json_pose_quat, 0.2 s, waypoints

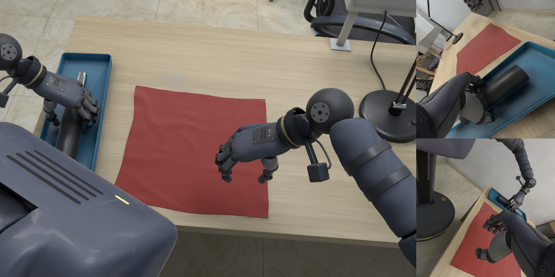R 447 -38 134, 0 0 -100, -45 89 1, 50, tips 15 14 124, 21 79 126, 4 80 125, -12 80 122, -28 82 110. L 413 391 28, 0 0 -100, -48 88 0, 59, tips 15 -9 125, 21 -84 126, 4 -83 125, -12 -83 122, -27 -84 109. Camera 30 -152 821, 53 26 -81, 52 -85 7
{"right": {"position": [0.447, -0.038, 0.134], "rotation": [0.002, 0.234, -0.972, -0.002], "gripper": 0.050, "thumb": [0.015, 0.014, 0.124], "index": [0.021, 0.079, 0.126], "middle": [0.004, 0.080, 0.125], "ring": [-0.012, 0.080, 0.122], "little": [-0.028, 0.082, 0.110]}, "left": {"position": [0.413, 0.391, 0.028], "rotation": [0.001, -0.248, 0.969, 0.001], "gripper": 0.059, "thumb": [0.015, -0.009, 0.125], "index": [0.021, -0.084, 0.126], "middle": [0.004, -0.083, 0.125], "ring": [-0.012, -0.083, 0.122], "little": [-0.027, -0.084, 0.109]}}

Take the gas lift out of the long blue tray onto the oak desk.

{"right": {"gripper": 0.051, "index": [0.021, 0.080, 0.126], "ring": [-0.012, 0.079, 0.122], "little": [-0.028, 0.082, 0.109]}, "left": {"gripper": 0.052, "thumb": [0.015, -0.013, 0.125], "index": [0.021, -0.080, 0.126], "middle": [0.004, -0.078, 0.125], "ring": [-0.012, -0.078, 0.122], "little": [-0.027, -0.078, 0.109]}}
